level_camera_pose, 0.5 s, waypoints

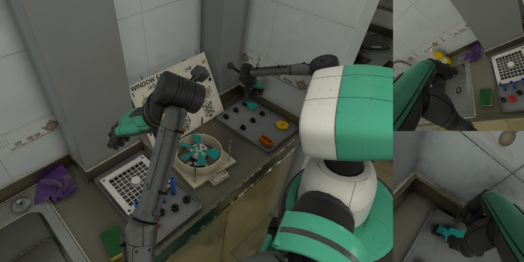R 264 878 1177, -7 100 6, 73 1 69, 13, tips 15 27 124, 15 66 126, 7 44 74, -10 40 66, -22 39 60. L -108 472 446, 0 100 0, 87 0 -49, 96, tips 15 12 123, 21 -106 124, 4 -106 125, -13 -107 122, -28 -104 102. Base. Camera 1719, 0 69 73, 100 -1 0
R566720544493600506573501569013t500500500i500500500m500500500r500500500l500500500 L473618362500600500587500451096t500500500i500500500m500500500r500500500l500500500 B500500500

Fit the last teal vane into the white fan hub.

R563724546494600505571501570013m500500499l500500499
